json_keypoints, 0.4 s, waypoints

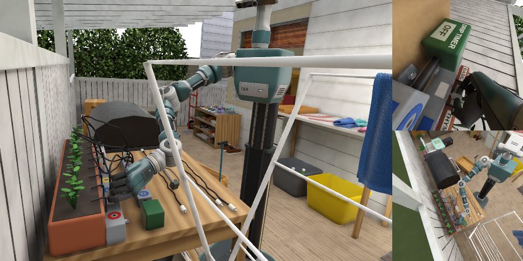R 738 -67 72, 67 -63 -39, 69 73 0, 2, tips 17 34 106, 18 57 108, 7 45 62, -10 43 56, -22 42 51. Base. Camera 1053 484 421, -76 -61 -25, -64 77 6
{"arm": {"points": [658.0, 8.4, 118.7, 730.9, -75.2, 71.7, 745.9, -59.3, 71.8], "thumb": [17.2, 34.3, 105.9], "index": [18.4, 57.1, 107.9], "middle": [6.7, 45.2, 62.1], "ring": [-10.0, 42.7, 55.7], "little": [-22.1, 42.1, 50.9]}, "base": [0.0, 0.0, 0.000]}

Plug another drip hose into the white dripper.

{"arm": {"points": [655.9, 6.4, 112.4, 729.7, -76.2, 65.3, 743.4, -61.7, 65.5], "thumb": [20.5, 52.1, 95.4], "index": [22.5, 39.9, 96.7], "ring": [-10.5, 42.2, 55.9], "little": [-21.7, 42.1, 51.0]}}
